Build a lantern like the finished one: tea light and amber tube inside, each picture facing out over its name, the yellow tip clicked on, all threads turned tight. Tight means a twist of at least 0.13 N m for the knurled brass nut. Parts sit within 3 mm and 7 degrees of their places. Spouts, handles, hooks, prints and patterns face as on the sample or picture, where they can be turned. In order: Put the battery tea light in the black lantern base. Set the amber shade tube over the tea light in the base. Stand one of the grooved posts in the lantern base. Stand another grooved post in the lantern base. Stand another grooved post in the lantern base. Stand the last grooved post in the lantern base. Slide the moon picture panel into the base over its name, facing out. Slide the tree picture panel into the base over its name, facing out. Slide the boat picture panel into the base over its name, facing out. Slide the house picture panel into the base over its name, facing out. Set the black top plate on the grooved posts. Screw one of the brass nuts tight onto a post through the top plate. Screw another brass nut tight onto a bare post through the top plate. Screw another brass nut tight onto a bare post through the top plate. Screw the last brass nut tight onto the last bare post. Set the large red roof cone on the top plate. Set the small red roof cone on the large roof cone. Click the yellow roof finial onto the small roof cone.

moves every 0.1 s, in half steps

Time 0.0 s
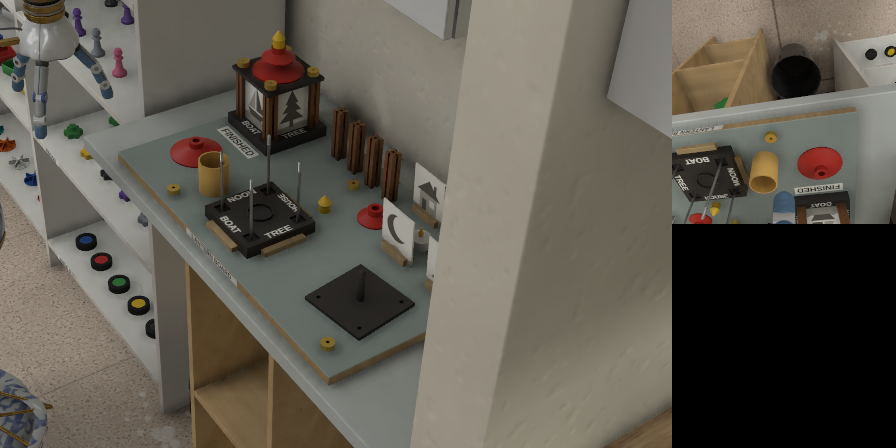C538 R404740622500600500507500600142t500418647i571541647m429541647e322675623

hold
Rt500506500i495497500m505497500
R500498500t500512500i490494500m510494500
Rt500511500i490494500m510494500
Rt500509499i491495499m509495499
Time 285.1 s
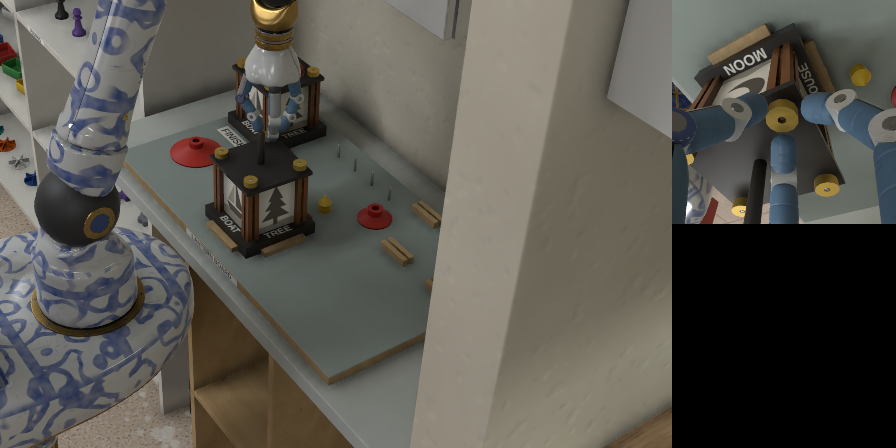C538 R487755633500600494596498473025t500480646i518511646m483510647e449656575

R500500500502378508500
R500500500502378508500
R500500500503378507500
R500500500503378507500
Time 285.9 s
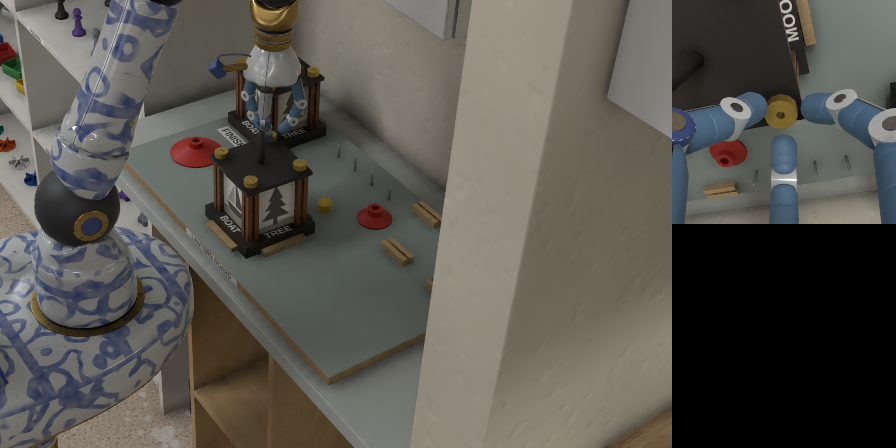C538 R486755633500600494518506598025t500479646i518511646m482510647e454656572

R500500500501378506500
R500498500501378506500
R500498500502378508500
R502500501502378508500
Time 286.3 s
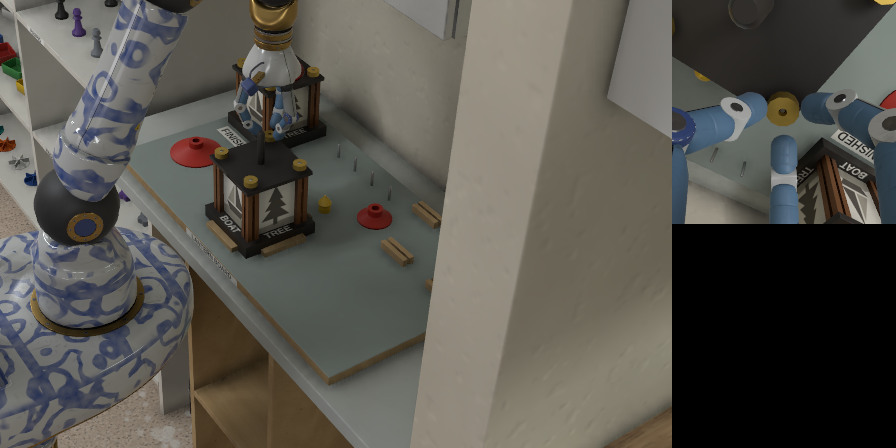C538 R486755633500600494427504569025t500479646i518511646m482510647e458657569

R501500498500378507500
R498500499501376506500
R500500500502376508500e531512482
R500500500502378508500
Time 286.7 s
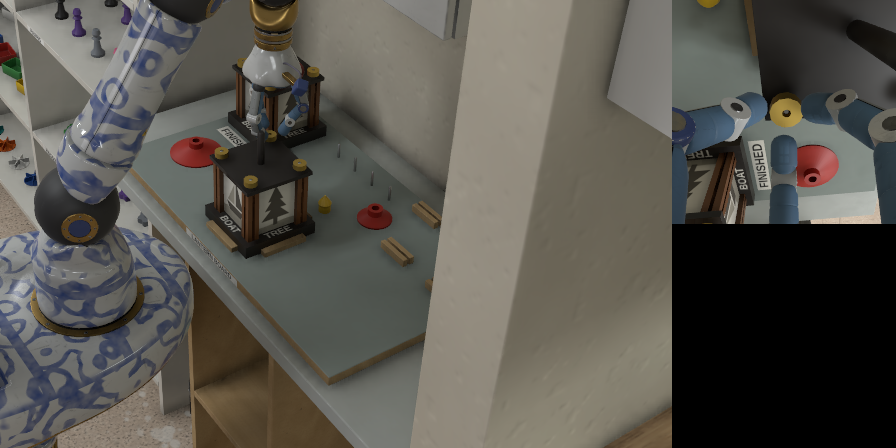C538 R486755634500600494400500498025t500479646i518511646m482510647e463659567

R501504498502378508500
R498508496501378506500
R501510496501378506500
R501508496502386508500e549528477
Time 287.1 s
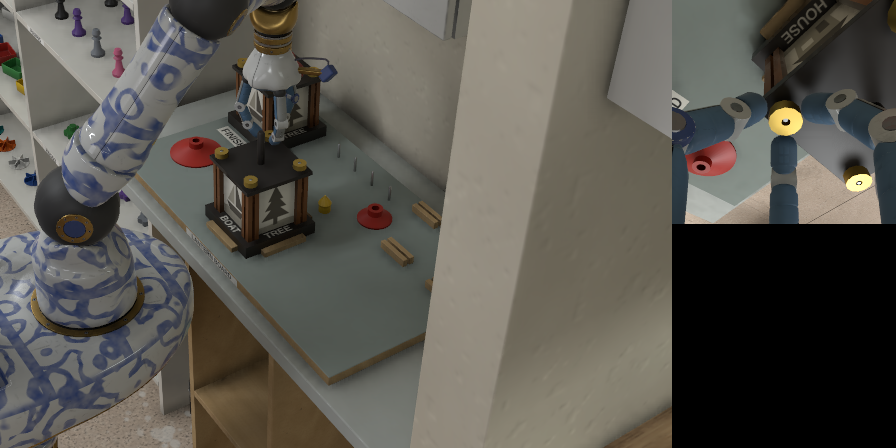C538 R486757633500600494447495415025t500479646i518511646m482510647e470662563

R499504497501426506500e541524481
hold
hold
hold
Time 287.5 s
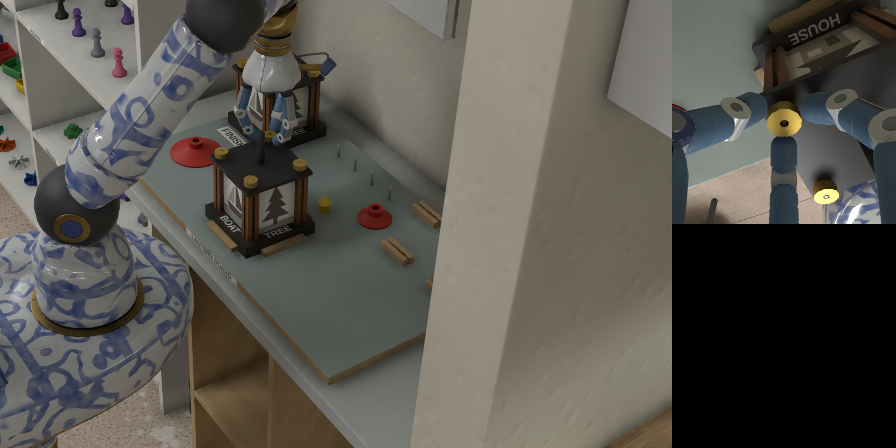C538 R486757633499600494467494406025t500479646i518511646m482510647e475665561

R500500500500504500500t500502500i499499500m503498500
R500500500500508500500t500504500i497498500m505497500
R498500499500514500500t500504500
R500500500499524497500t500504500i496498500m505497499
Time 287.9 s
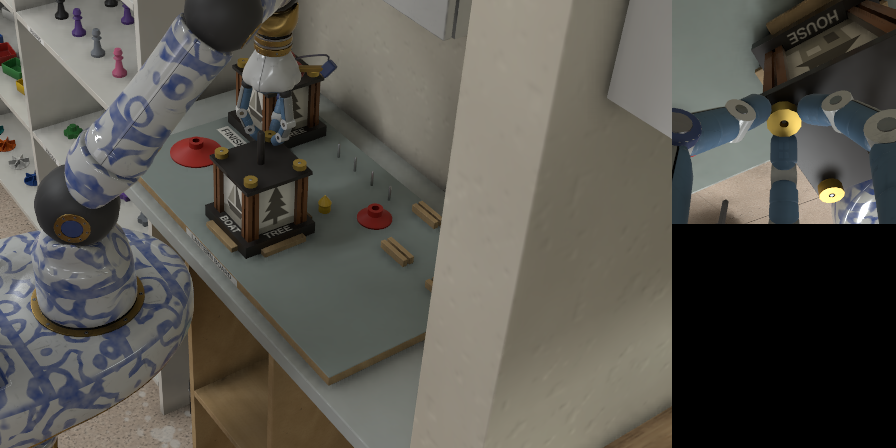C538 R486757633499600494462494408019t500482647i516509646m485508647e474665561

R500500500498558496500t500499500i496498500m500500499
R500500500499596494500t500501500i499499500m503498499
R500500500500614493500t500505498i495497497m507495497
R499500502500618493500t500509496i490494494m512492494
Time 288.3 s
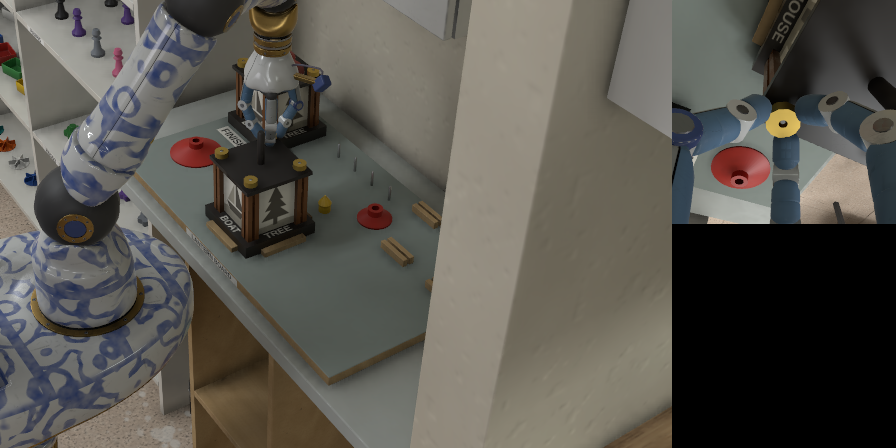C538 R486757633500600494412497453017t500483647i514508646m487509647e468661564

R500500500499620494500t500510495i488494493m513490492
R500500500497620493500i489494494
R500498500498618492500
R501498498498618492500
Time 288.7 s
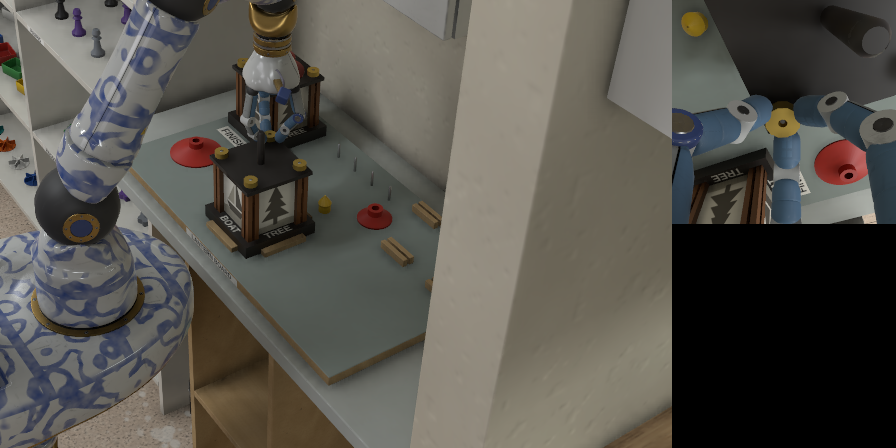C538 R486757633500600494407502536015t500483646i514507646m488509646e461659567

R501498498498620492500m511491494
R501498498497620493500
R501498498499618494500
R501498498500618493500
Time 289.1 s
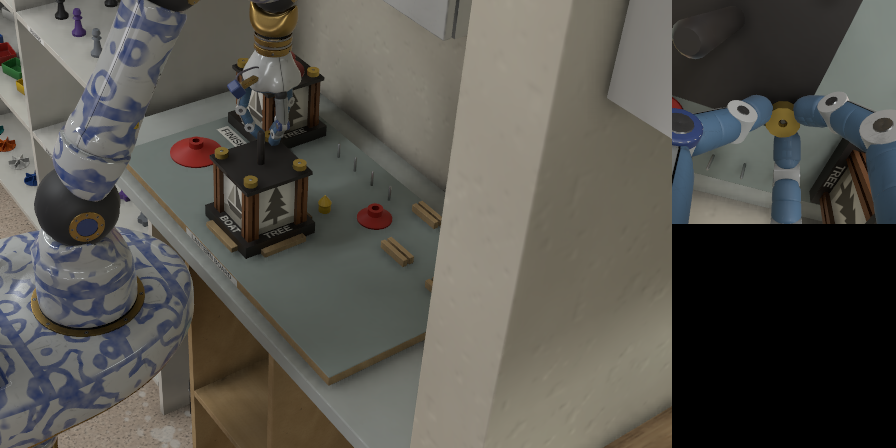C538 R486757633500600494457505590015t500483646i514508646m488509646e457657570

R499498497498618492500m511490493
R498498499497620493500
R498498499499620494500
R498498499499618494500
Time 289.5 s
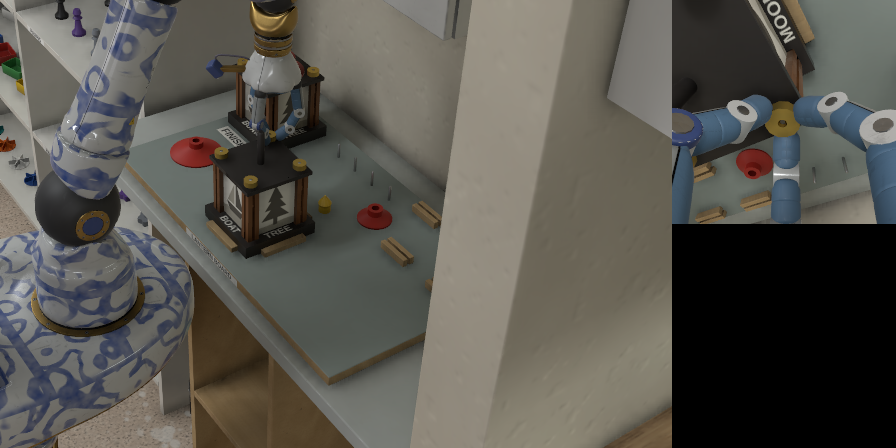C538 R486757633500600494550505586015t500483646i514508646m488509647e453656572

R499498497497618493500
R498498499497618493500i491495495m511489493e492500505
R498498499498618492500
R498498499498620492500
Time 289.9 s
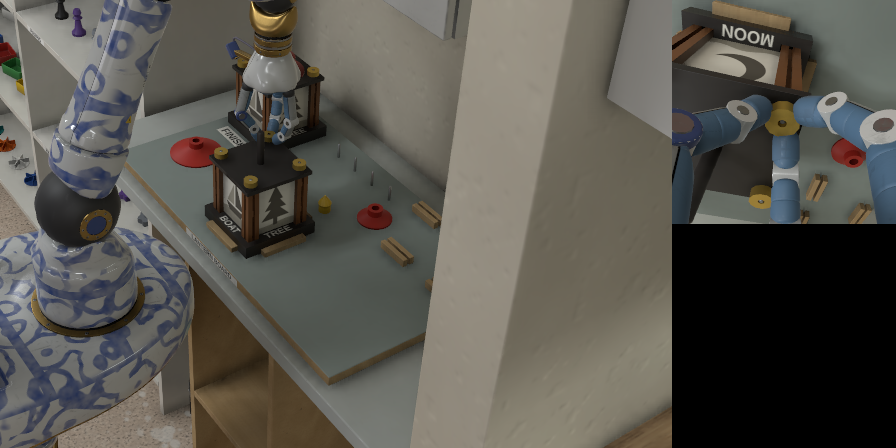C538 R486757633500600494596502530015t500483646i514507645m488509647e451656574

R498498499500620493500
R500498500500618493500
R500498500499618494500
R500498500497620493500
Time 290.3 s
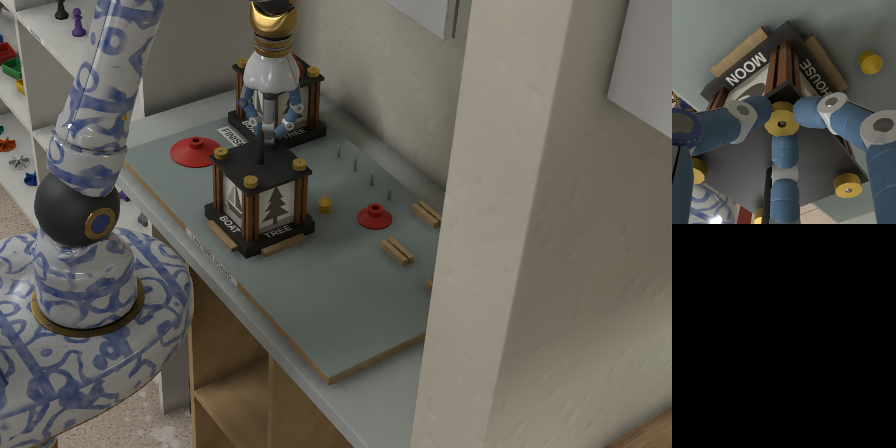C538 R486757632499600494579497438015t500483646i513508645m487508647e448656575

R500498500498620492500
R500498500498618492500
R500498500498618492500t500510495i492495496
R502498501499612494500
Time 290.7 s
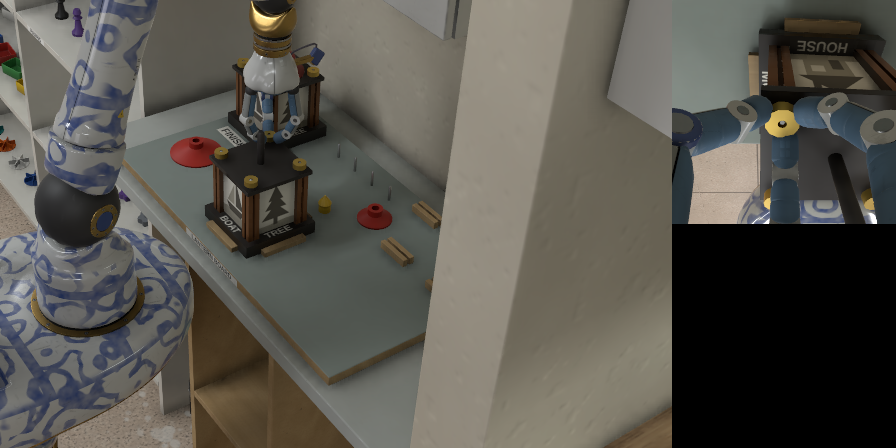C538 R486757632500600494505494400015t500483646i513508645m487508647e446656577

R502498501501572496500
R500498500499528497500
R500498500
hold
R500498500500498500500t500507497i494495497m509492494
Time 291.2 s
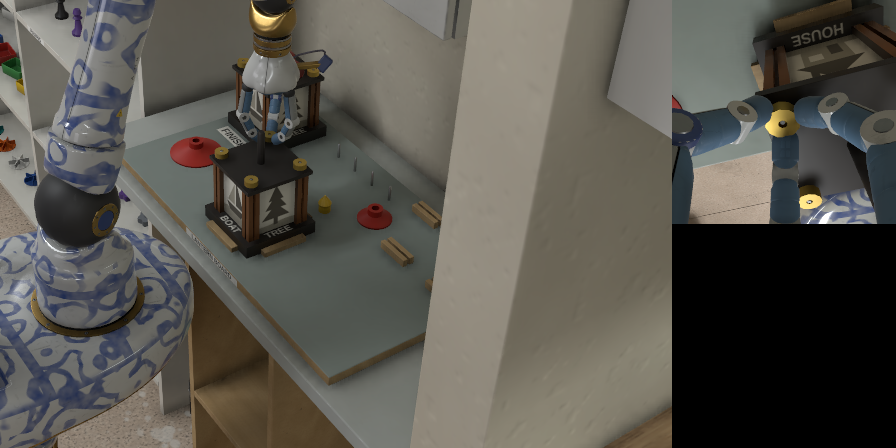C538 R486757632500600494483494402015t500483646i513508646m487508647e445656577

R501496503500490500500t500502499i498498499m503497498
R501494503501474503500t500499500i501500500m499500500
R501490506501438506500t500499500i501500500m499500500
R501488506501404506500t500498500i502500500m499501500
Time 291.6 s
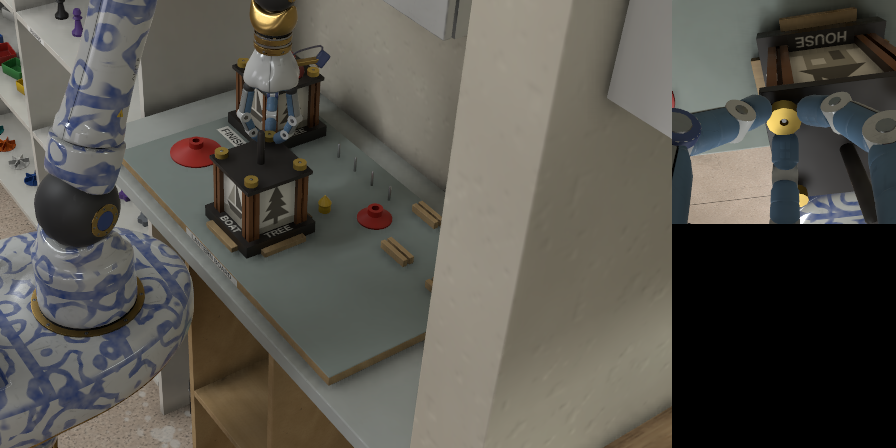C538 R486756633499600494505494400019t500482646i515510646m485509647e446656577

R502492504501386506500t500498500i501500499m499501499
R502496501501380506500t500499500
R500498500502380508500
R500500500502380508500e517500489
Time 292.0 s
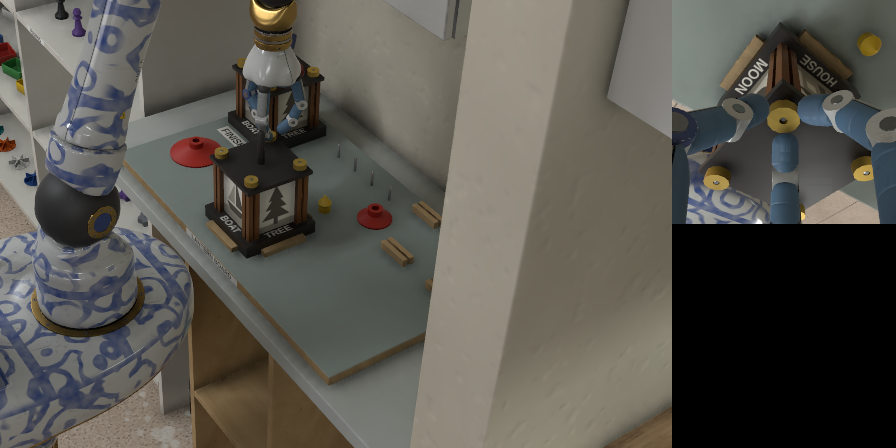C538 R487755633500600494571495429021t500481646i516509646m484510647e447656576

R500500500500382507500t500499500m498501500
R501500498500382507500i501501501
R498498499502380508500m498500500
R500498500502380508500i502501501
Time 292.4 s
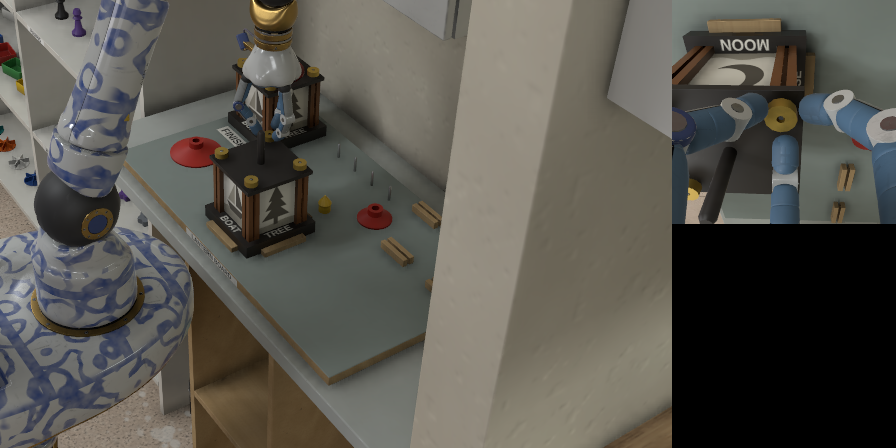C538 R486755633500600494598501518024t500480646i517510646m483511647e450656574

R500500500503380507500
R500500500503380507500
R500500500500382507500
R500500500500382507500
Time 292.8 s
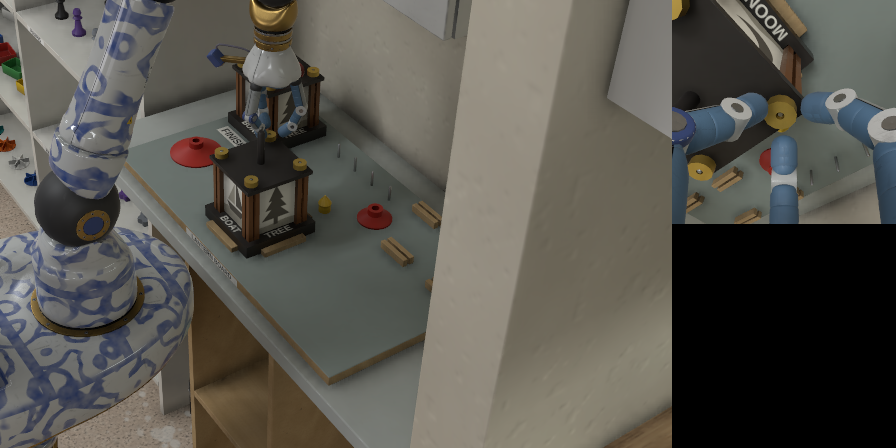C538 R486755633500600494550505586025t500480646i518510647m482510647e453656572

R500500500500382507500
R500500500501380506500e520504487
R500500500502380508500
R501500498502382508500
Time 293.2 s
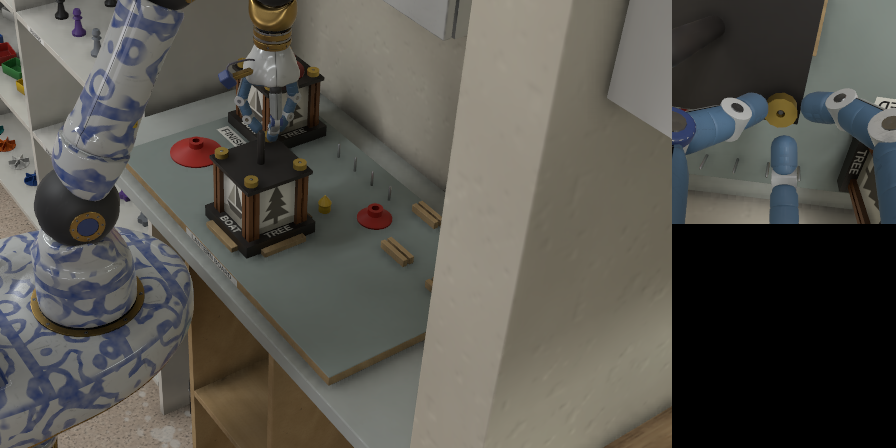C538 R486755634500600494477506597025t500480646i518511647m482510647e457657570

R500500500500382507500
R500498500501382506500
R500498500503380507500
R500500500502380508500
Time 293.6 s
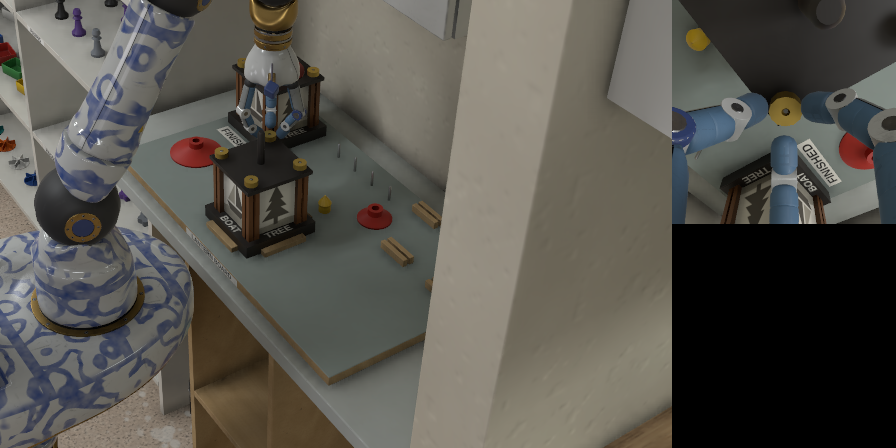C538 R486755634500600494412503547025t500480646i518511647m482510647e460658568

R500500500500380507500
R500500500501382506500
R499504497502382508500e534516481
R501508496502382508500
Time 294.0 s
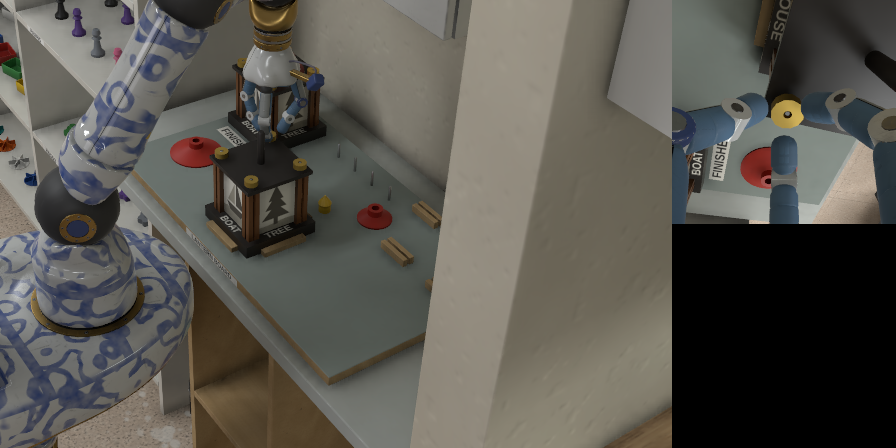C538 R486755634499600494412497453025t500480646i518510647m482510647e466661565

R501510496503380507500
R498508496501388506500e546526477
R499504497501428503500e539522485
hold
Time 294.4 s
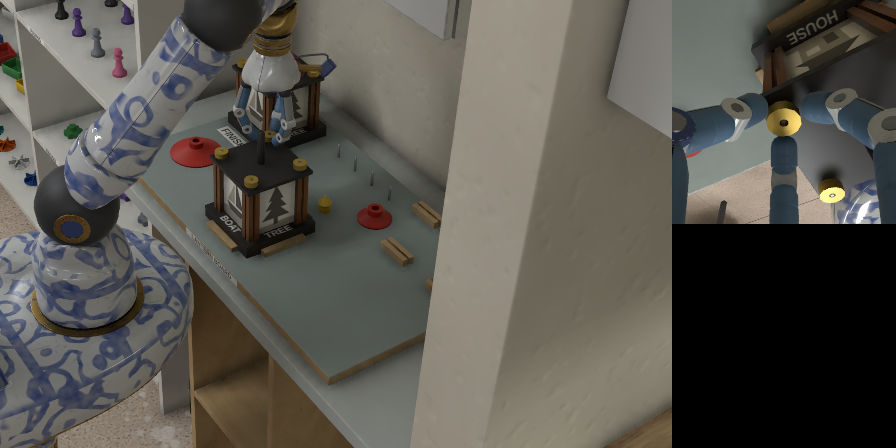C538 R486757633500600494466494406025t500480646i518510647m482510647e475665561

hold
hold
hold
R500500500500504500500t500502500i498499500m502499500
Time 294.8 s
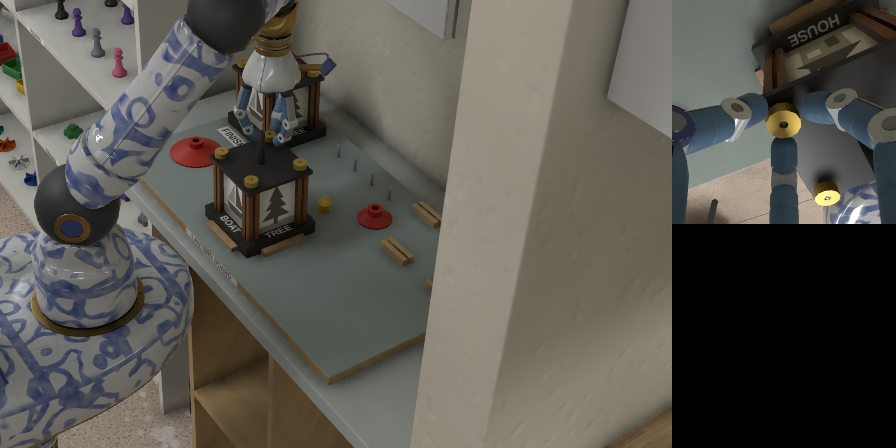C538 R486757633500600494467494406025t500480646i518510647m482510647e475665561

R497500501500508500500t500504500i496497500m504498500
R498500499500514500500
R500500500500524500500t500504501i496497500m504497500
R500500500499558497500t500499500i495498500m500499500
